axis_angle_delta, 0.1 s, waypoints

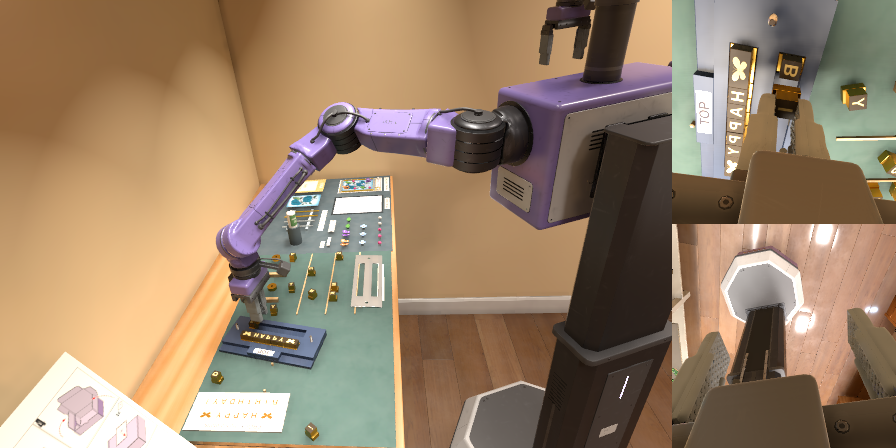R 376 -196 498, 0 0 -100, 0 -100 0, 94. L 187 727 78, 0 0 -100, 84 -55 0, 15. Base. Camera -594 673 729, 85 -17 -50, -26 -96 -11

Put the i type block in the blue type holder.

right position: 0.1 0.0 0.0
left position: 0.0 0.1 -1.2; rotation: -0.34 0.05 -0.94 0.1; gripper: 0.0
base: 0.0 0.0 0.0
